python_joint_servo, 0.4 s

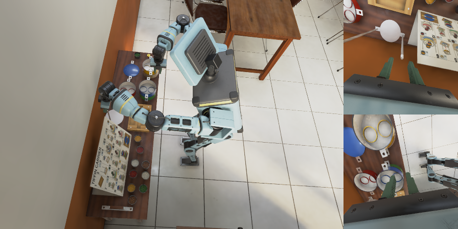R joints 118 59 -95 127 91 -88 -23, 397 -253 197, 0 0 -100, -100 0 0, 28. L joints 120 9 -85 43 84 -90 33, 692 132 288, 18 0 -98, 1 100 0, 40. Torso joints 432. Base. Camera 383 841 1586, -7 -47 -88, -99 -4 10
right.servo_j([2.056, 1.037, -1.655, 2.214, 1.582, -1.533, -0.398])
right.gripper.move(0.028)
left.servo_j([2.098, 0.161, -1.479, 0.745, 1.467, -1.578, 0.567])
left.gripper.move(0.040)
torso.move(0.432)
base.move(0.000, 0.000, 0.000)

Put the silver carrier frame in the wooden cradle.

right.servo_j([2.057, 1.037, -1.655, 2.215, 1.582, -1.534, -0.398])
left.servo_j([2.009, 0.196, -1.485, 0.826, 1.420, -1.509, 0.614])
